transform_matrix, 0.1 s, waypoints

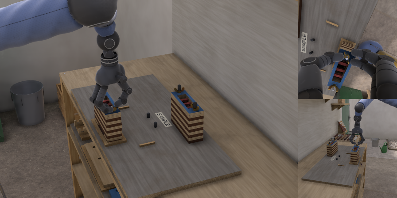R 613 -206 163, 0 1 -100, -96 -29 0, 18, tips 0 -21 159, 15 19 160, -15 19 161. Base. Camera 200 -1721 1025, 30 83 -47, 93 -36 -3
matrix: 0.286 -0.958 0.000 0.613 -0.958 -0.286 0.007 -0.206 -0.007 -0.002 -1.000 0.163; gripper: 0.018; thumb: 0.000 -0.021 0.159; index: 0.015 0.019 0.160; middle: -0.015 0.019 0.161
base: 0.000 0.000 0.000

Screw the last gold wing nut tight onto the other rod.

matrix: 0.273 -0.962 0.004 0.612 -0.962 -0.273 0.007 -0.207 -0.005 -0.006 -1.000 0.156; gripper: 0.017; thumb: 0.000 -0.020 0.159
